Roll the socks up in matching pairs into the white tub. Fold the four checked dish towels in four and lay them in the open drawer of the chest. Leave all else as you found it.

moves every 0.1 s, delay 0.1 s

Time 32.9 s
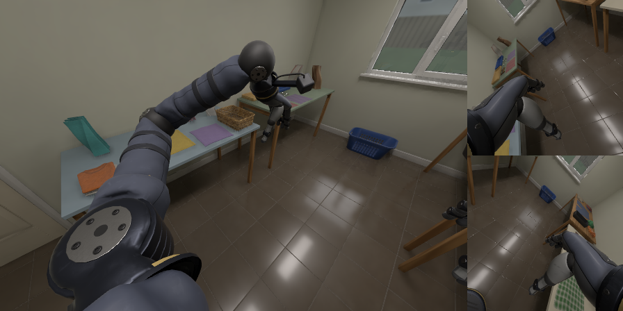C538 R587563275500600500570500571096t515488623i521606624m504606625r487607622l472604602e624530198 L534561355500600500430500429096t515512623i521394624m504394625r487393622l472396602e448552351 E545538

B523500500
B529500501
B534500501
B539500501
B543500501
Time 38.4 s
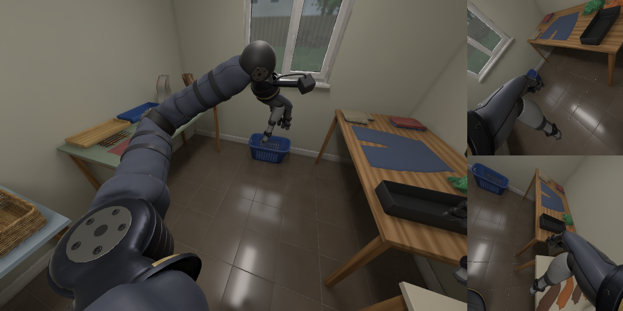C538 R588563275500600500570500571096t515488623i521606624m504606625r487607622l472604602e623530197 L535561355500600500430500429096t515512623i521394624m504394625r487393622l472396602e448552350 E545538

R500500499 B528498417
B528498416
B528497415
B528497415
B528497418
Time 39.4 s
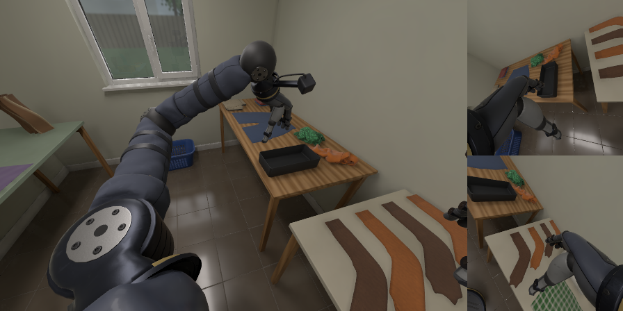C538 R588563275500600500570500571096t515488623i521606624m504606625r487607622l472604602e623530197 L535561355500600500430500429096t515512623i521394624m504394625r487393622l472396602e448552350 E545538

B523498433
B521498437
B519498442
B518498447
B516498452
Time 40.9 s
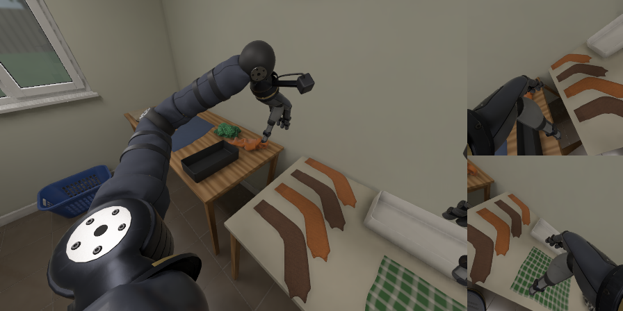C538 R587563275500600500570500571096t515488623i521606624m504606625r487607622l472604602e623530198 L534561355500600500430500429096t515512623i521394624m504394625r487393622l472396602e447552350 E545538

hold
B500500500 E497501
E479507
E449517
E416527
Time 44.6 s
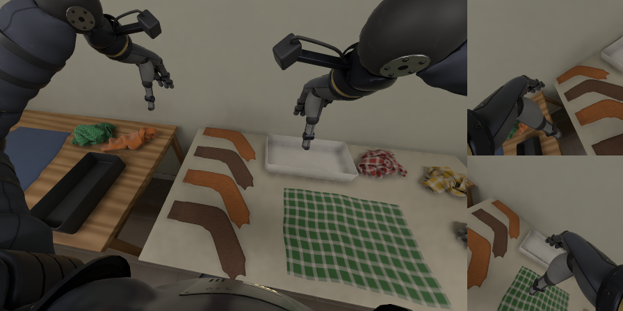C550 R541559319500600500513500599096t515488623i521606624m504606625r487607622l472604602e616525279 L450557351500600500486500401096t515512623i521394624m504394625r487393622l472396602e384548295 E508550

R493525509500496500500t500502501m500497500 L501526513t500497501m500503500r500503500
R493526510500495500500t500503501i500497501m500496500r500497500l500499501 L501526514t500497501i500503501m500504500r500504500l500501501
R492527508500495500500t500505501i500496501m500499500r500498500l500498501 L501528513t500495501i500504501m500501500l500502501
R491529507500495500500t500512503i500493502m500499501r500496500l500497502 L502529512t500488502i500506501m500501500r500504500l500504502
R490532509500494500500t500503501i500499500m500499500 L502532513t500498500i500502500m500501500l500503501
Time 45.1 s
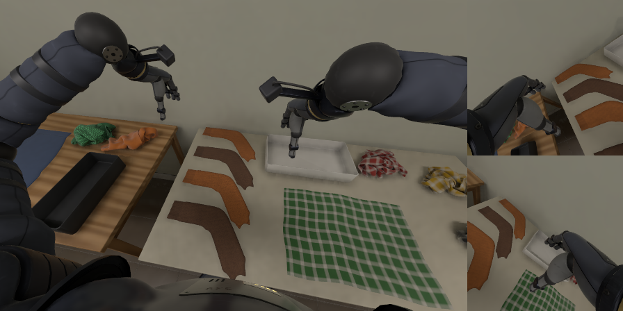C550 R537573323500600499505501600093t515494625i521600626m504603625r488602622l472601604e616532282 L451571357500600500486500401092t515505625i521400626m504397625r488399622l472400605e384553294 E508550

R490535511500494500500t500512502i500494501m500495500r500495500l500496502e497517508 L502536516t500489501i500505501m500505500r500505500l500502501
R490538513501494501500t500496499i500501499m500498500r500497500l500499500e497518507 L501539519t500502499i500500499m500503500r500503500
R489540513501493501500t500497498i500499499m500495500r500495500l500497501 L501541519t500499499i500502499m500505500r500505500l500502501
R488542512500492500500t500495498i500500499m500496500r500496500l501500500 L502543519t500501499i500501499m500505500r500504500
R487544513500492500500t500503499i500497500m500492500r500495500l501494503 L503545520t500498499i500504500m500505500r500505500l500504502e506515504
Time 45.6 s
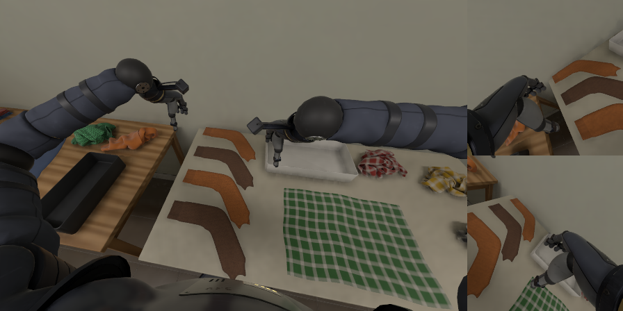C550 R531593329500600500492500600085t515498625i521597626m504598626r488596622l472597606e613542287 L452592367500600499486499401082t515500625i521404625m504402625r488405622l473405607e385560295 E508550

R487545514501492500500t500503500i500496500m500495500r500496500 L502546521t500496500i500505500m500505500r500505500e507513505
R487546514501492500500t500504500m500495500r500495500l500493503 L502547521t500496500i500505500m500505500r500505500l500504501
R487546514500492501500t500503500i500497500m500495500r500495500 L503546521t500495500i500505500m500505500r500505500l500503501
R487545514500493501500t500507500i500493500m500495500r500495500l500495501e489523507 L502545521i500505500m500505500r500505500l500505501
R488543513501493500500t500503500i500497500m500495500r500496500e488519507 L502543520t499496500i500505500m500505500r500505500
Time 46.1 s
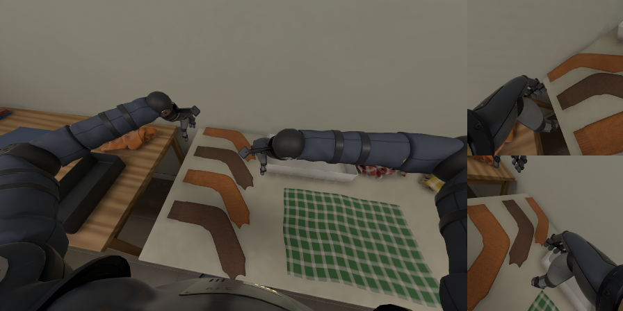C550 R524618337500600499477501597073t515503625i521592626m504590626r488588622l472590609e608557292 L453617378500600499486499401069t516494624i521411625m504410625r488412621l473411609e390569298 E508550

R488540513501493500500t500506500i500494500m500495500r500495500l500496500 L502542519t499496500i500505500m500505500r500505500l500505500
R489538512501493501500t500503500m500495500 L502539518t500496500i500505500m500505500r500504500
R490536511500494501500m500495500r500495500l500496500 L502536517t500496500i500505500m500505500r500504500l500503500
R491533510500494500500t500503500i500497500m500496500r500497500 L502533515t500496500i500505500m500505500r500503500l500502500
R492530510501495500500i500496500m500496500r500496500l500497500 L501531514t500496500i500505500m500505500r500504500l500504500
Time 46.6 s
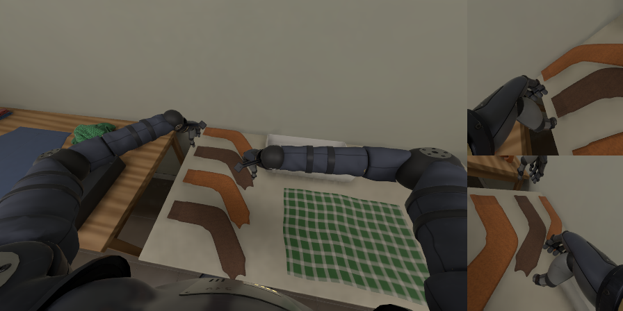C550 R518639343500600499465501594060t515508625i521585626m504582626r488582622l473583609e601568295 L454639388500600499486499401055t515489624i521419625m504418625r488419622l473417609e398578302 E508550

R492527509501495500500t500503500m500497500r500498500l500498500e487513504 L501528513t500496500m500505500
R492525508501495500500t500503500i500496500m500496500r500497500l500497500e488510504 L501526512t500496500m500501500r500503500l500503500
R493524507500496501500t500503500i500495500 L501524511t501483497i500509499m500504499l500502500
R494521506500497501500t500504500 L501521510t500498500i500502500m500501500
R497513504t500501500i500499500 L501513506t501486498i500508499m500506499e509502504
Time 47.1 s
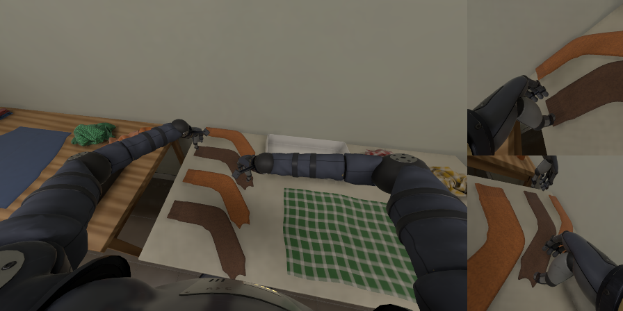C550 R513654348500600500456500590049t515513625i521577626m504577626r488578622l473579609e594576297 L455654395500600499486499401035t516476623i521428625m504424625r488423622l473422609e408586306 E508550

Rt500509499i500495499m500498499 Lt499506501i500497500m500501500
Rt500503500i500500499m500500499
Rm500501500 L500499499m500498501
Ri500502500
Rt500499500
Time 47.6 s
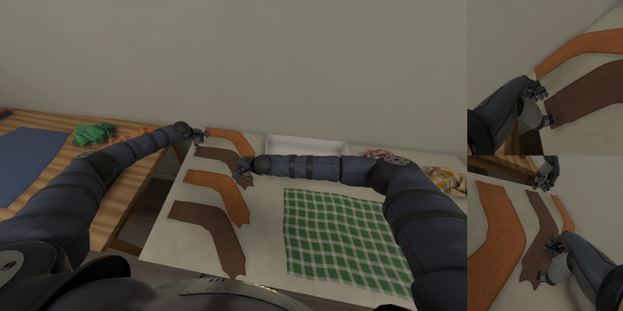C550 R513656349500600500456500590045t515517625i521577625m504577625r488578622l473579609e593577297 L455656396500600500486500401041t514481624i521425625m504424625r488423622l473422609e409586307 E508550

R501503500500499500500 L500503500
R501509501 L500509500
R500513502 L500513500
R500515502 L499515500
R500515502 L499515501
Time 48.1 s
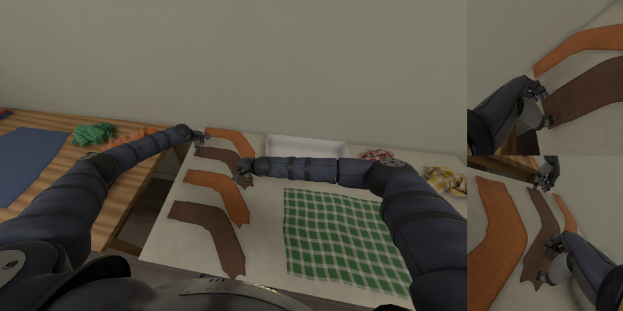C550 R513660349500600500455500589045t515517625i521577625m504577625r488578622l473579609e592579296 L455660396500600500487500401042t514481624i521425625m504424626r488423622l473422609e410587307 E508550

R500514502 L500514500501500500500
R501510502 L500511499
R501505501
hold
hold
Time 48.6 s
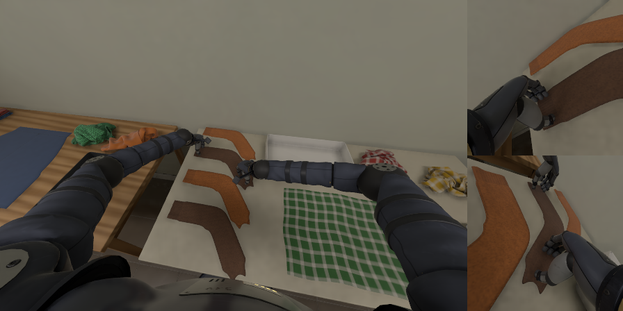C550 R513665350500600500455500589045t515517625i521577625m504577625r488578622l473579609e591583296 L454665396500600501487501401042t514481624i521425625m504424625r488423622l473422609e413590306 E508550

hold
R500501500 L500501500
R500502500 L499502500t501501501
R500502500 Lm499500500
L500503500
R500503500 Lt501501500
Rt500502500i500498501m500497500r500498500l500498500 Lt500499500i500502501m500502500r500503500l500502500
Rt501509499i500496500m500498500r500494500l500494500 L500504500t501493499i500502500r500506500l500506500
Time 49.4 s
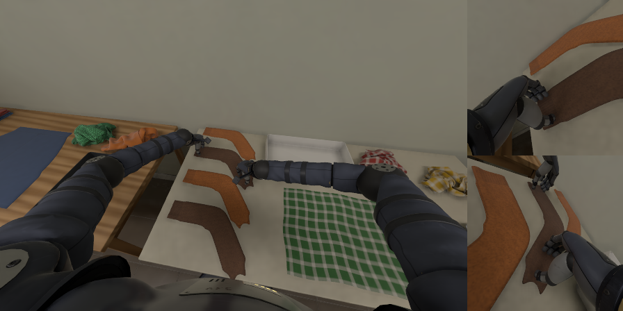C550 R513665350500600500455500589045t515517625i521577625m504577625r488577622l473579609e590583296 L454665397500600501487501401042t515481625i521425625m503425625r488424622l473422609e413590307 E508550

Rt501518497i500492499m500496499 Lt501486497i500505499m501503499
Rt502523495i500489498m500494499r500495500l500495500 Lt502482496i500508498m501505499r500505500l500505500
R500503500t501517496m500494499r500496500l500496500 Lt501484497i500507499
Rt500507499m500495500r500495500l500496500 L500503500t501488497i500507499m500505499r500503500l500503500
Rt499498501i500498500m500497500r500495500l500495500 Lt500496500i500504500r500503500l500503500
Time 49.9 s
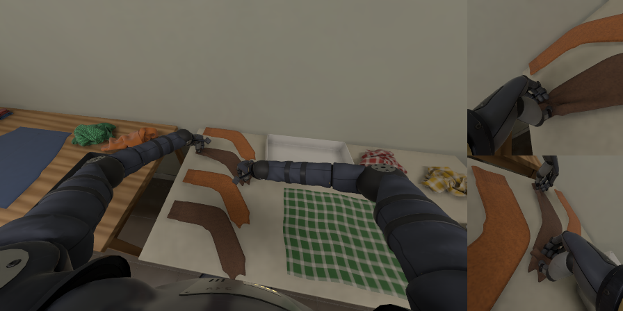C550 R513666350500600500455499589013t517540620i521565624m504569624r488569622l473571609e590584296 L454665397500600501487501401014t516462621i521434624m504431624r488431622l473429609e413590307 E508550

R501503499t499494503i500500501m500498501r500495500l500495500 L500504499t499502501i500501500m500503500r500504500l500504500
Rt499493502r500496500 Lt499506502i500499501m500501501r500504500l500504500
Rt499494502i500501501l500497500 L500504499t499506502
Rm500499500r500497500l500497500 Lt499506502i500498501r500502500l500502500
Rt500496501 L500505499r500502500
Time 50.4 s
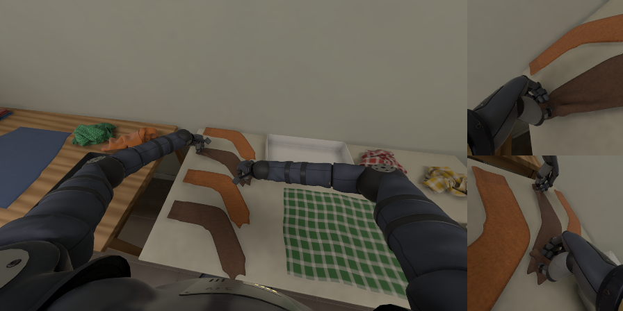C550 R513665350499600501455499589019t515533623i521565625m504567625r488563622l472565609e590584296 L454665397500600501487501401016t516465622i521436624m504433624r488436622l472434609e413590307 E508550

R501504500499500499500m500499501 Lt500504501l500501500
Rt500496501i500502501m500500501r500502500l500502500 Lt500505501i500497501r500499500l500499500
Rt500494501i500503501m500502501r500506500l500506500 Lt500508501i500496501m500499501r500496500l500496500
R501503500t500492501i500504500m500504500r500508500l500508500 Lt499509502m500498501r500494500l500494500
Rt500493501i500505500 L500505499t499508502i500496501
Rt500494500i500505500 Lt500508502i501497501m500497501
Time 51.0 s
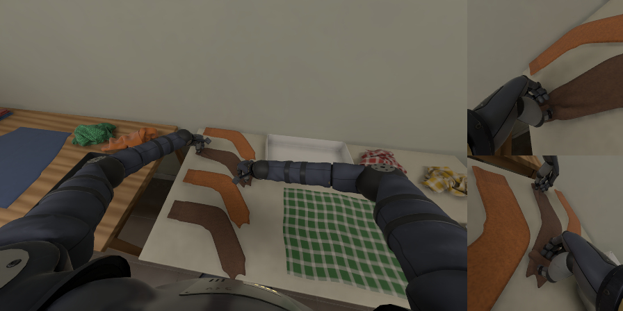C550 R513665351500600500455500589024t515528624i521566625m504568625r488567622l472569609e590583296 L454665397500600501487501401022t515470623i521434625m504433625r488434622l472431609e413590307 E508550

Rt500499501i500502501r500497500l500498500 Lt500503501m500499501r500502500l500502500
R500504500t500506499i500497500m500499500r500494500l500495500 Lt500503501i500501501m500501501r500501500l500501500
Rt501515497i500493499m500497500 L499505499i500501500l500501500
Rt502523493i500489497m500494499 Lt500503501m499502500
R500503500t502522493i500489497m500494499l500498500 Lt500501500i500502500r500503500l500503500
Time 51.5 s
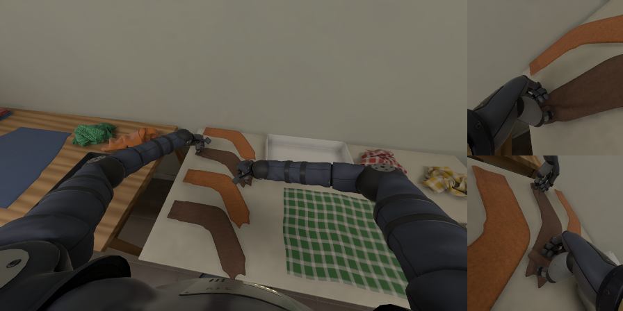C550 R513665351500600500455500589022t515531623i521567625m504569625r488565622l472568609e590583296 L454665397500600501487501401025t515472624i521432626m504432626r488433622l472430609e413590307 E508550

Rt502516494i500491498m500495499r500499500l500498500 L499506499t501494498i500505499m500502499r500507500l500507500
R500503500t500506499i500495499r500497500l500497500 Lt501487497i500508498m500503499
Rt500500501i500496499m500498500l500497500 Lt502483495i500509497m500504498
Rt499497502i500498500r500497500l500497500 L500504500m500503499
R501504500t499495502i500499501m500499501r500497500l500497500 L500504500t500494498r500501500l500501500
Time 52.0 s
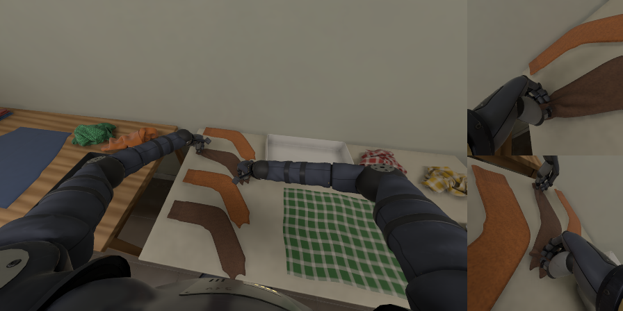C550 R513666351500600500455500589002t516545620i521560624m504563624r488562622l472564609e590584296 L454666397500600501487501401006t516460621i521441623m504437623r488439622l472437609e413590307 E508550

R501504499t499494502i500501501m500500501 Lt499501501i500500501m500500501
Rt500495502r500498500l500498500 L500504499t499504502i500499501m500499501r500501500l500501500
R501504499t500496502 Lt500502501i500500501m500500501r500502500l500502500
Rt500496501r500501500l501500500 Lt500498500i500502500m500501501
Rt499494502i500501501m500499501r500503500l500503500 Lt500495498i500503499m500502500
Rt500499501m500501501r499500500l501500500 L500506500t501486495i499508498m500504499r500501500l500501500
